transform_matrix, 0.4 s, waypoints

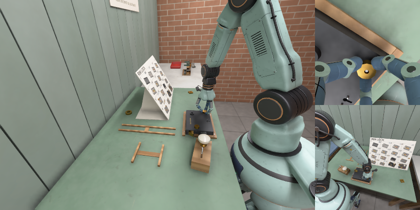R 177 -285 48, 0 0 -100, -100 -7 0, 19, tips 0 -16 145, 13 7 145, -19 8 146. Base. Camera 290 495 524, 20 -85 -49, -98 -20 -6
matrix: 0.069 -0.998 0.004 0.177 -0.998 -0.069 -0.005 -0.285 0.005 -0.004 -1.000 0.048; gripper: 0.019; thumb: 0.000 -0.016 0.145; index: 0.013 0.007 0.145; middle: -0.019 0.008 0.146
base: 0.000 0.000 0.000

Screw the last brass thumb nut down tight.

matrix: -0.138 -0.990 0.003 0.176 -0.990 0.138 0.001 -0.282 -0.002 -0.003 -1.000 0.049; gripper: 0.004; thumb: 0.001 0.004 0.133; index: -0.018 0.008 0.127; middle: 0.007 -0.019 0.123
